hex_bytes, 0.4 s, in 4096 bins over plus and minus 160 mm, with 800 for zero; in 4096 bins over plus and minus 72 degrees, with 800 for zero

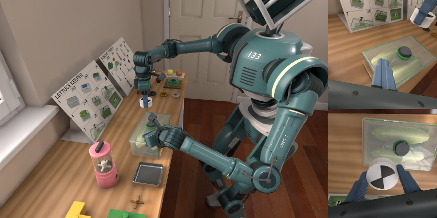R -95 559 870, 1 100 0, 6 0 -100, 57. L -77 605 692, -50 50 71, 82 0 58, 0. Base. Camera 761, -1 57 82, 100 2 0

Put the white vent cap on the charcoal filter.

7ACA3F8258037F4519807800800800800800800FEF800800800
